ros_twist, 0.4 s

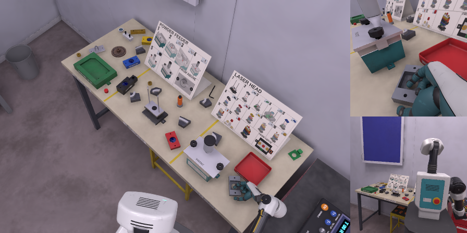R 469 -169 19, -33 64 -69, 89 45 0, 25, tips 15 19 124, 15 75 126, 7 44 74, -10 40 66, -21 39 60. Base. Camera -135 -177 1503, 47 28 -84, 50 -86 0

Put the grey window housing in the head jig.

twist: {linear: {x: 0.000, y: 0.000, z: 0.000}, angular: {x: 0.00, y: 0.00, z: 0.00}}
gripper: {position: 0.017}
thumb: {thumb_x: 0.000, thumb_y: 0.015, thumb_z: 0.000}
index: {index_x: 0.000, index_y: -0.015, index_z: 0.000}
middle: {middle_x: 0.000, middle_y: 0.000, middle_z: 0.000}
ring: {ring_x: 0.000, ring_y: 0.000, ring_z: 0.000}
little: {little_x: 0.000, little_y: 0.000, little_z: 0.000}
cmd_vel: {linear: {x: 0.000, y: 0.000}, angular: {z: 0.000}}
